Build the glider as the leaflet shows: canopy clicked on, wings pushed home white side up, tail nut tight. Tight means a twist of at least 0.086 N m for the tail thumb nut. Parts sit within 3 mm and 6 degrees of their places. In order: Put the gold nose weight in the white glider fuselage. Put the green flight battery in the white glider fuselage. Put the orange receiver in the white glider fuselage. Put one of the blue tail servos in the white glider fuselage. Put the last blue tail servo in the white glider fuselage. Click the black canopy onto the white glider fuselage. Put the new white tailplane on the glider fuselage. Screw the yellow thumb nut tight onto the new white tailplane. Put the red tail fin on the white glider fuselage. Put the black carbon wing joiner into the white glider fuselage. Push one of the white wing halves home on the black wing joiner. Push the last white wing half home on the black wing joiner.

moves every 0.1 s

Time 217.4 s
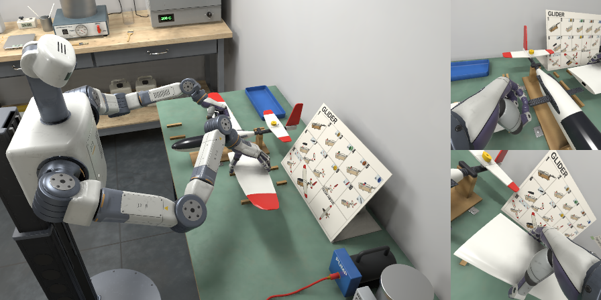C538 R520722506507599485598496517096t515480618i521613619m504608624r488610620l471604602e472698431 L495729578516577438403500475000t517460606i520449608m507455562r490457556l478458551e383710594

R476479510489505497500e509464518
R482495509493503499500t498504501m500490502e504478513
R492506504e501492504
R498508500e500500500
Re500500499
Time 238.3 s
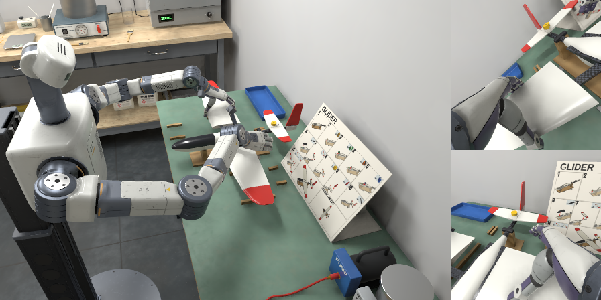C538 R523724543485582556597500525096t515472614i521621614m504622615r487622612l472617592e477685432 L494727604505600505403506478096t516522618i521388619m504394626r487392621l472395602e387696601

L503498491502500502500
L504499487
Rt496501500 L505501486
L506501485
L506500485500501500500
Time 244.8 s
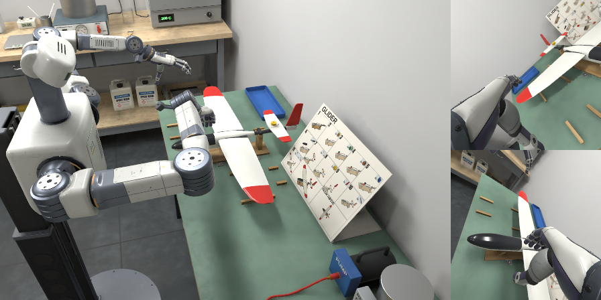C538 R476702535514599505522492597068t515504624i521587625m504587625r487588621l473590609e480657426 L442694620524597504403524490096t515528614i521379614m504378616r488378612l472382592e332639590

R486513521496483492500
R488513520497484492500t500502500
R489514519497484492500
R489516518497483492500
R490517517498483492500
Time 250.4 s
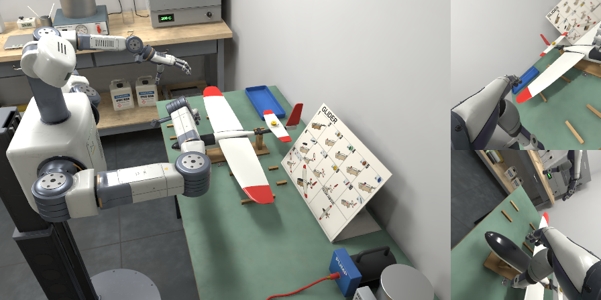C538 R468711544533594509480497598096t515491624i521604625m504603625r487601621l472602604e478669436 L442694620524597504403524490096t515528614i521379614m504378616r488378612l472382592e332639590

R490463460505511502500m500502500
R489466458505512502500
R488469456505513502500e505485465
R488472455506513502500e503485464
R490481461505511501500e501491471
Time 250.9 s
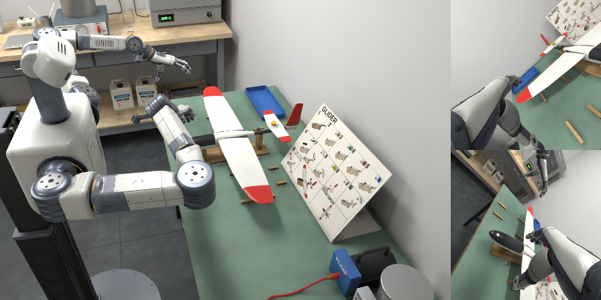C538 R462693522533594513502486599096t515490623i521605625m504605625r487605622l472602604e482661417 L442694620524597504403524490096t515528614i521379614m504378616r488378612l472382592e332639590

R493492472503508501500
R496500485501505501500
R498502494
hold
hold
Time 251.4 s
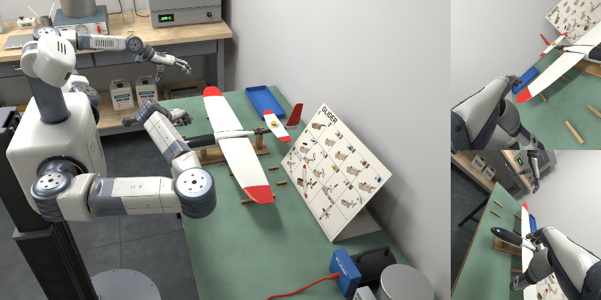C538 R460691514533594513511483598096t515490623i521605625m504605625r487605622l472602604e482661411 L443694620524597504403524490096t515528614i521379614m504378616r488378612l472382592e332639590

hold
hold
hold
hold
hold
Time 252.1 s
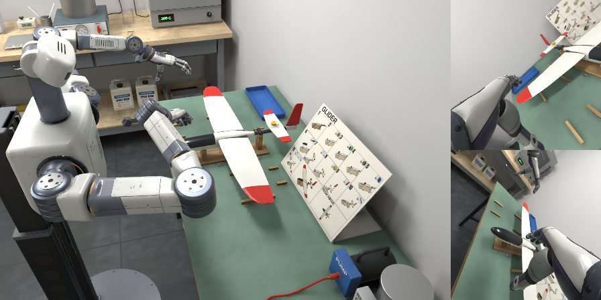C538 R460691514533594513510483598096t515490623i521605625m504605625r487605622l472602604e482661411 L442694620524597504403524490096t515528614i521379614m504378616r488378612l472382592e332639590

done
